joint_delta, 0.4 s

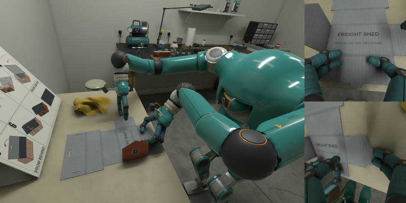R joints 85 52 -30 86 87 -94 135, 586 -139 831, 1 43 -90, -1 -90 -43, 69, tips 0 -42 142, 12 45 143, -12 44 143. L joints 112 35 -81 113 -136 99 10, 534 -10 811, 66 9 -74, 1 -99 -11, 52, tips 0 34 132, 12 -34 134, -12 -35 133. Torso joints 344. Base. Camera 672 380 1245, -32 -78 -54, -94 32 9

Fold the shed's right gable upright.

R509499499498509499504486t500500500i500495500m500496500 L493501494498495491502502t500503502i500499500m500502503 B500500500
